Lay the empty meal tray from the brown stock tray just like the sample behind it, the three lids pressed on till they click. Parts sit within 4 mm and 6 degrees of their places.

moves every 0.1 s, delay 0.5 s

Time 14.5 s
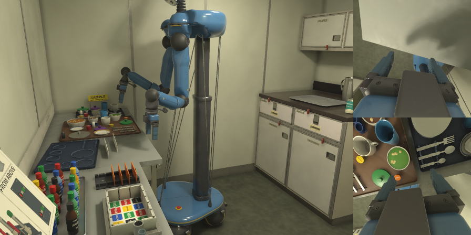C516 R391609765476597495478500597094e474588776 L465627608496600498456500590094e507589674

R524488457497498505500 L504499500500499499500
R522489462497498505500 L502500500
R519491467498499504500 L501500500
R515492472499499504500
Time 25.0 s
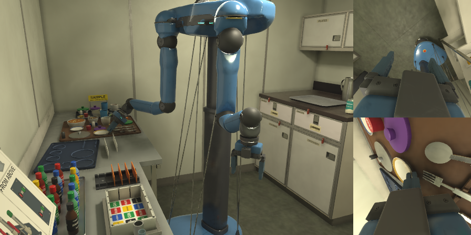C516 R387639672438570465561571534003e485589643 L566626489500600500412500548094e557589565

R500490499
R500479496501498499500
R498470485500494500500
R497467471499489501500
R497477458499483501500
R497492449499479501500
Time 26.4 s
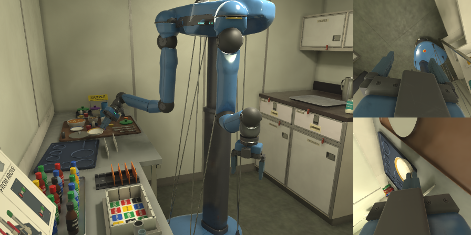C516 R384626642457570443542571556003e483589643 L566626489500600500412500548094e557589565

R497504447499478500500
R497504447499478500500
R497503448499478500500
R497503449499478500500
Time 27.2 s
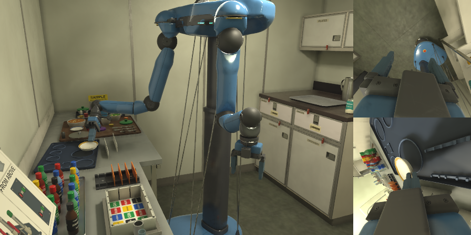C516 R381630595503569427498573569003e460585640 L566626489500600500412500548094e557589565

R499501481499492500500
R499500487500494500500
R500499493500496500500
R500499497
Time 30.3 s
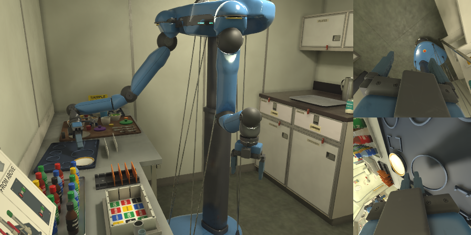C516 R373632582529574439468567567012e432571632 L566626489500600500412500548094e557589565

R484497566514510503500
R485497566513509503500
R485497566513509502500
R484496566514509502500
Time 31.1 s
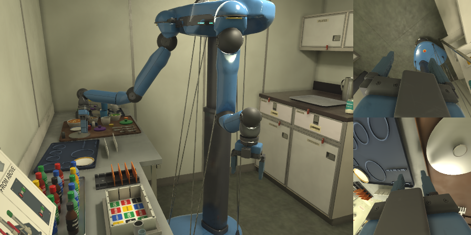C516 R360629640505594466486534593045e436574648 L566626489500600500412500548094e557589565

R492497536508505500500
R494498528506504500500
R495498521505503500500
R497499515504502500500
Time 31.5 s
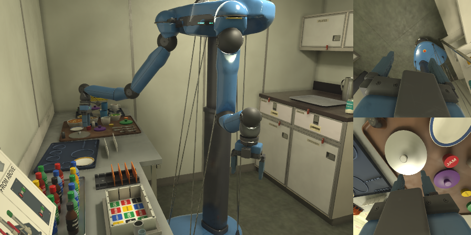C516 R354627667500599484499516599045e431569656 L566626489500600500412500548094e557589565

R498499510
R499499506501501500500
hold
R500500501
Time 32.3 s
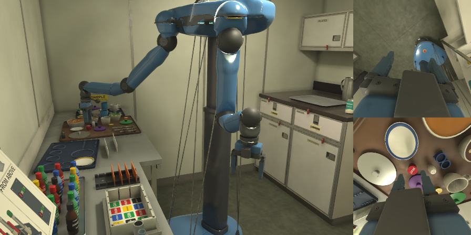C516 R349626688500600500509500600045e425562663 L566626489500600500412500548094e557589565

R500512499
R499519499
R499521500
R500518500
R500513500
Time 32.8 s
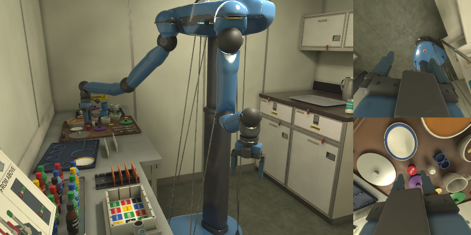C516 R349626689500600500510500600045e425562663 L566626489500600500412500548094e557589565

R500507500
R500502500
hold
hold
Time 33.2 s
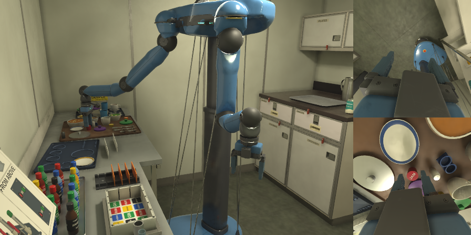C516 R349635689500600500510500600045e423560663 L566626489500600500412500548094e557589565

R500500500500500500497
R500501500500500500496
hold
hold
R501499500500500500497
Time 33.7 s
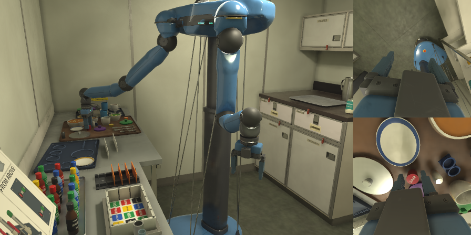C516 R349637689500600500510500600045e423559664 L566626489500600500412500548094e557589565

hold
R500500500500500500497
hold
R500500500500500500497
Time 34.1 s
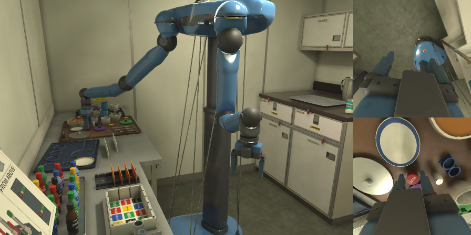C516 R349638689500600500510500600041e422559664 L566626489500600500412500548094e557589565

hold
R500499500500500500497
hold
hold
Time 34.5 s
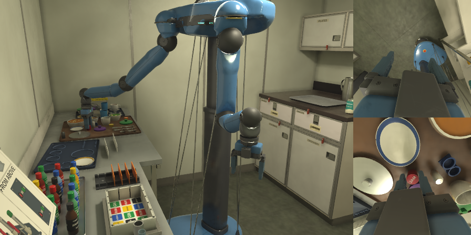C516 R349638689500600500510500600035e423559664 L566626489500600500412500548094e557589565

hold
R501492497
R504484490500501500500
R509487470500503500500
R514494451500505500500
R517498440500507500500
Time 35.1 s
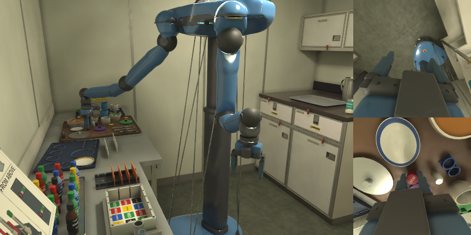C516 R349638689500600500510500600031e422559664 L566626489500600500412500548094e557589565

R517498437500507500500
R518499436500507500500
R518499437500507500500
R517499437499507499500
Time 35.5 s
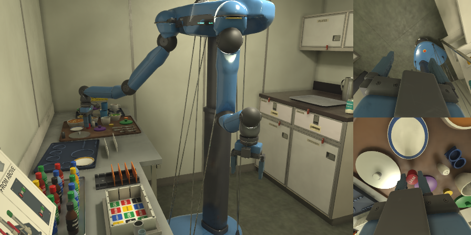C516 R352633680500600500513500599031e427565660 L566626489500600500412500548094e557589565

R517498437499507499500
R517498437499507500500
R518498437500507500500
R517498437500507500500
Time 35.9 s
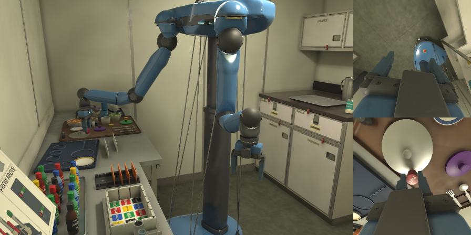C516 R359632652499600501524499597031e438575647 L566626489500600500412500548094e557589565

R517499437499507500500
R517498437499507500500
R517498437499507500500
R517498438499507500500
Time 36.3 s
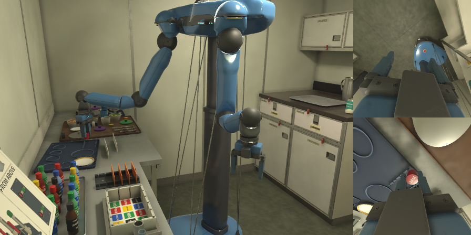C516 R365631628500600500533500595031e445579637 L566626489500600500412500548094e557589565

R517498440499506499500
R515498445500506500500
R513498452500505500500
R510498463499504500500
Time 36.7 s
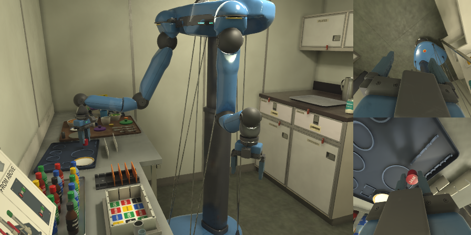C516 R373631596499600501544500590031e448579627 L566626489500600500412500548094e557589565

R508498472499503500500
R506499480499502500500
R503499486499502500500
R502500493
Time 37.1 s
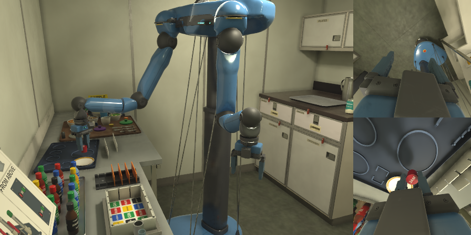C516 R380630574500600501552499586031e447576616 L566626489500600500412500548094e557589565

R501500497
hold
hold
R500499500
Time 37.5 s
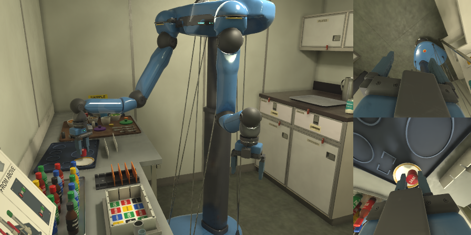C516 R383630560500600500556500583031e446573610 L566626489500600500412500548094e557589565

hold
R500501500
R500506500
R500512501
R500513501
R500510501
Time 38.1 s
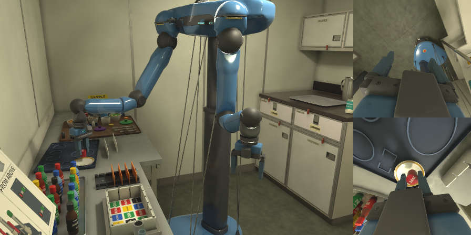C516 R384630558500600500557500582031e446573609 L566626489500600500412500548094e557589565

R500506500
R500503500500500500510
hold
R501500500
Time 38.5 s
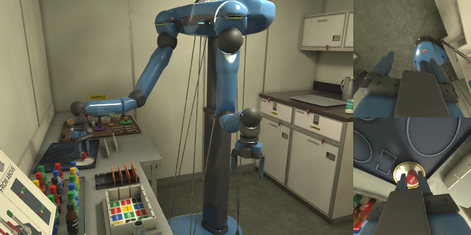C516 R384633558500600500557500582031e446573609 L566626489500600500412500548094e557589565

hold
hold
hold
R500491501
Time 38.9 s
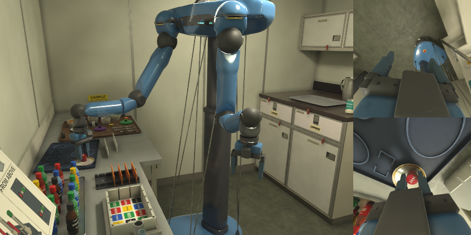C516 R384636558500600500557500582031e446573608 L566626489500600500412500548094e557589565

R500480503
R500468512501498501500
R500462525501495501504
R499473542501491502500
R499488557502488503500
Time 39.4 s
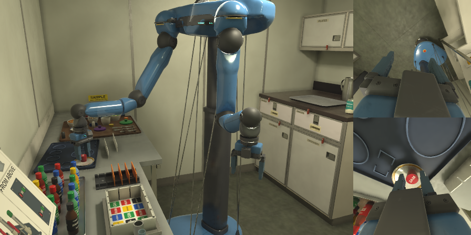C516 R384636558500600500557500582041e446573608 L566626489500600500412500548094e557589565

R499498564503487503500
R499502564502487503500
R499504564502487503500
R499503563502487503500
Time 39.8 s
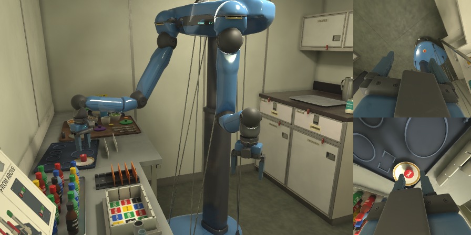C516 R384623563499600500554500584041e447575612 L566626489500600500412500548094e557589565

R498503562502487504500
R498503563502488504500
R499503563501488504500
R499503563501487504500
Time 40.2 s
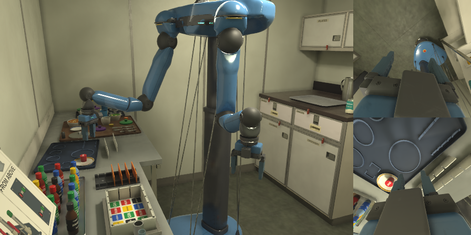C516 R383621589494600502537501593045e455582625 L566626489500600500412500548094e557589565

R499503563501487504500
R499503562501487504500
R499503562501487503500
R498503562501488503500
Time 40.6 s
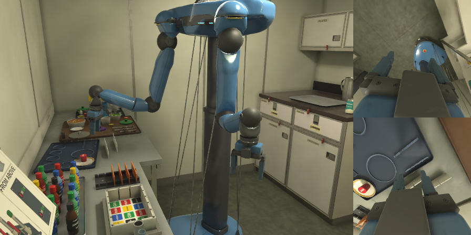C516 R383622613489599502520500598045e464586636 L566626489500600500412500548094e557589565

R498503562500488504500
R498502562500487504500
R499502561500487504500
R499502559500488504500
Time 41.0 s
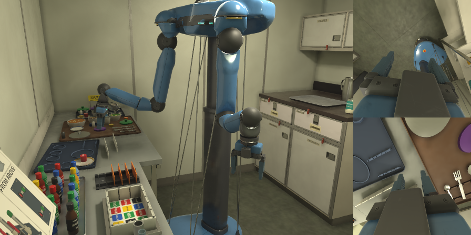C516 R383623644482598499499501600045e471588642 L566626489500600500412500548094e557589565

R499502553500490503500
R499502546500491502500
R499501538500492502500
R500501532500493502500
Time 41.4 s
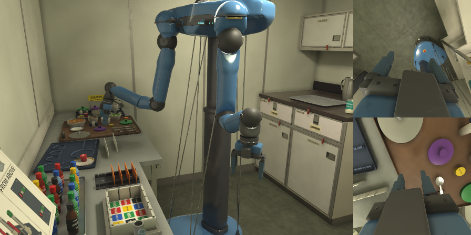C516 R383624671477597495479500598045e469587648 L566626489500600500412500548094e557589565

R500501525500495501500
R500500519500497501500
R500500513500497501500
R500500508
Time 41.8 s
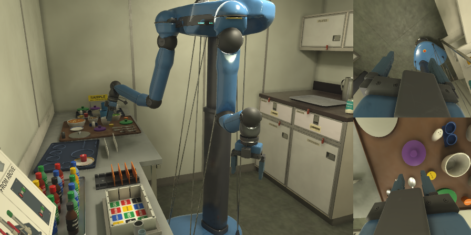C516 R383625694474596490463500593045e463585657 L566626489500600500412500548094e557589565

R500500505500499500500
hold
hold
hold
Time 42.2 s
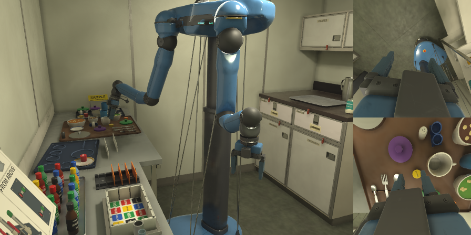C516 R383626706473595487456500590045e460583663 L566626489500600500412500548094e557589565

hold
R500506501
R500514501
R500521500
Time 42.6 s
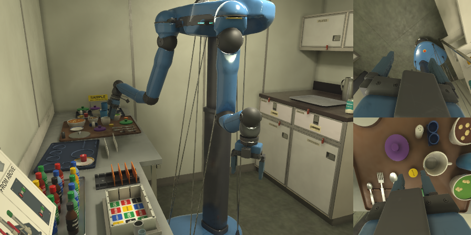C516 R383626708473595486454500589045e459582665 L566626489500600500412500548094e557589565

R500525500
R500521500
R500514500
R500508500
hold
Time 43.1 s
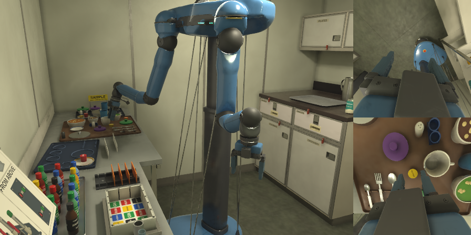C516 R383630709473595486454500589045e459582665 L566626489500600500412500548094e557589565

R500500500
R500500500500500500497
R500500500500500500496
R500500500
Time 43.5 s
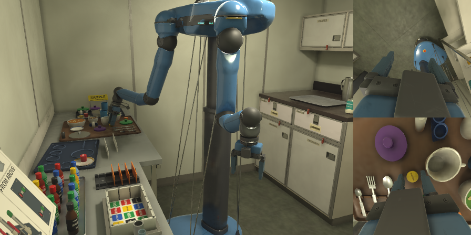C516 R383638709473595486454500589045e460582665 L566626489500600500412500548094e557589565

R500500500500500500497
hold
R500500500500500500497
hold
R500500500500500500497
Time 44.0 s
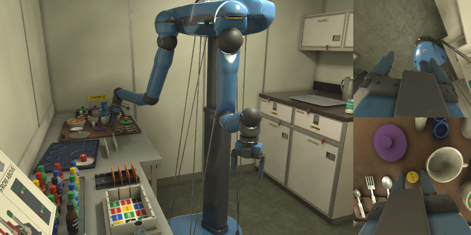C516 R383639709473595486454500589041e460582665 L566626489500600500412500548094e557589565

hold
R500499500500500500497
hold
hold
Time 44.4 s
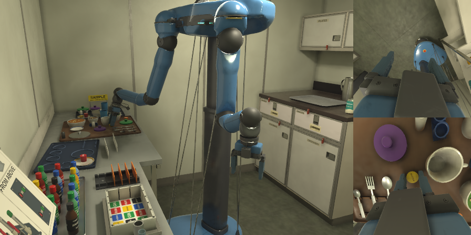C516 R383639709473595486454500589035e460582665 L566626489500600500412500548094e557589565

hold
R500492497
R501484490500498500500
R501486470500493500500
R501492449500489500500
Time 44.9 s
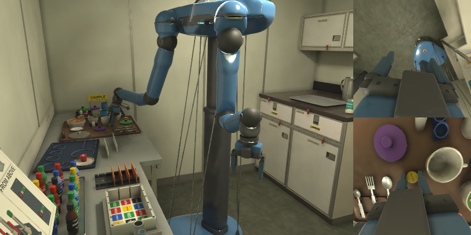C516 R383639709473595486454500589031e460582665 L566626489500600500412500548094e557589565

R502494438500488500500
R502494435499487500500
R502495434499486500500
R501495435499486500500
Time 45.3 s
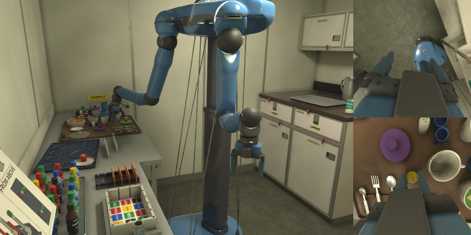C516 R383635705473595486452500588031e460583664 L566626489500600500412500548094e557589565

R501495435499487500500
R502495435499487500500
R502496434499486500500
R501495434500486500500
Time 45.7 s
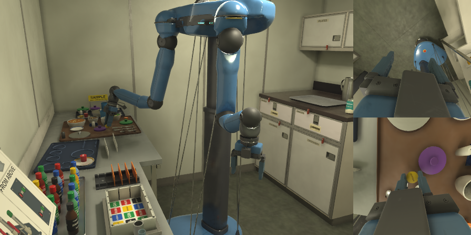C516 R383632682476595481438500578031e466586653 L566626489500600500412500548094e557589565

R502495434500486500500
R502495435499487500500
R501495435499487500500
R501495435499486500500
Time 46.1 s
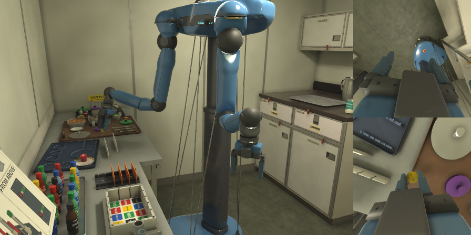C516 R384630650481595476422500562031e471588646 L566626489500600500412500548094e557589565

R501495435499486500500
R501495434499486500500
R501495434499487500500
R501495435499487500500
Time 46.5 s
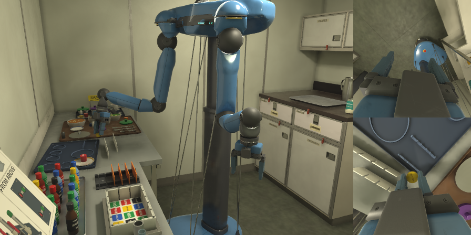C516 R384628621486595473411500545031e471588641 L566626489500600500412500548094e557589565

R501494435499486500500
R501494437500487500500
R501495443500489500500
R501497451499490500500
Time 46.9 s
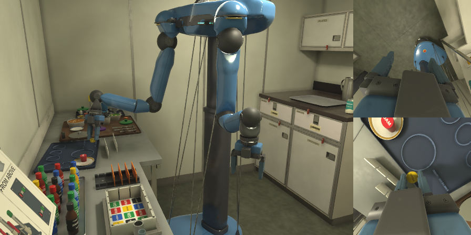C516 R385626592492595471403500525031e465586635 L566626489500600500412500548094e557589565

R501501463499492500500
R501505474499494500500
R500509485
R500510493500499500500
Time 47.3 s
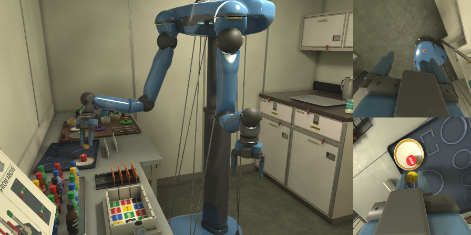C516 R385624565498595470400500506031e456582624 L566626489500600500412500548094e557589565

R500506498
R499503500
hold
R500500500
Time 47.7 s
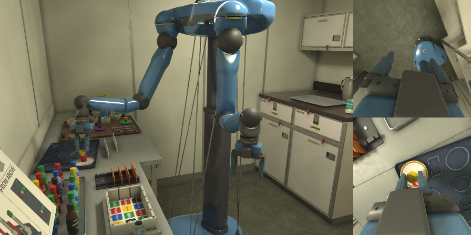C516 R386625550502595469400500495031e450577615 L566626489500600500412500548094e557589565

hold
hold
R500506500
R501513500
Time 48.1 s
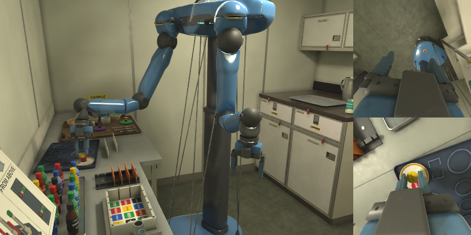C516 R386628549502595470400500495031e449577614 L566626489500600500412500548094e557589565

R501516500
R500516500
R500513500
R500509500
R500504500
R500501500500500500510
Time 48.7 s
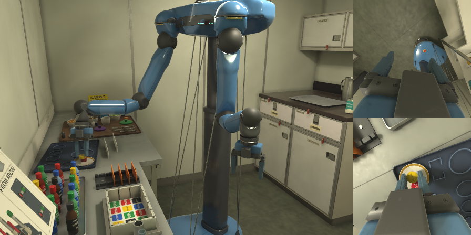C516 R386631549502595469400500495031e449577614 L566626489500600500412500548094e557589565

hold
R500500500
hold
hold
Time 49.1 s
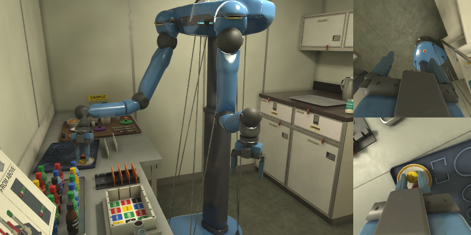C516 R386637549502595469400500495031e449577614 L566626489500600500412500548094e557589565

hold
hold
hold
R500491501
R500479503
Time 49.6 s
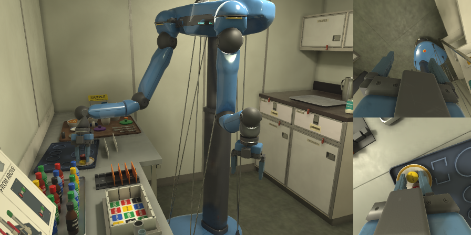C516 R386637549502595469400500495041e449577614 L566626489500600500412500548094e557589565

R499465510500504500500
R497457521500509500500
R494464538500516500500
R492478553500522500500
R491492561500524500500
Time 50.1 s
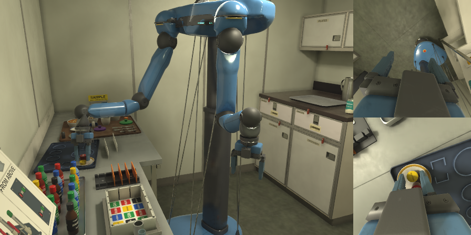C516 R386634549502595469400500495041e449577614 L566626489500600500412500548094e557589565

R490501564500526499500
R490505565500527499500
R490505565500526500500
R490505564501526500500
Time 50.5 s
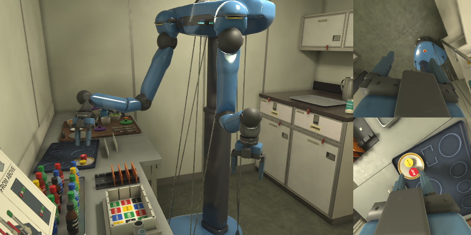C516 R384620558497595469400499509041e452579619 L566626489500600500412500548094e557589565

R490505564501526500500
R491505565500526500500
R491505566500527500500
R490505565501527500500
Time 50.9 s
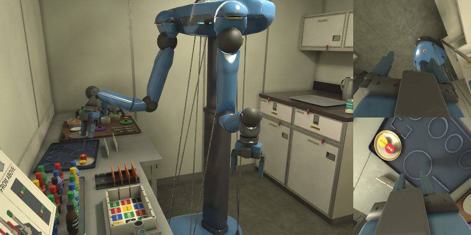C516 R380619589485595473413500550041e460585631 L566626489500600500412500548094e557589565

R491505565501526500500
R491504565501526500500
R491504565501526500500
R491505564500526500500
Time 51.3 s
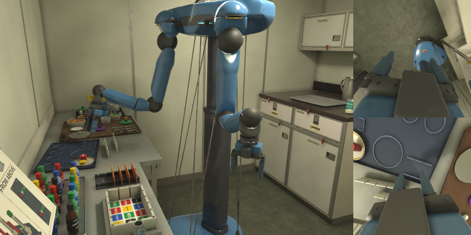C516 R377621614477595479435501576041e466587638 L566626489500600500412500548094e557589565

R491505563500525500500
R493504558501523500500
R494503551501521500500
R495502542501517500500
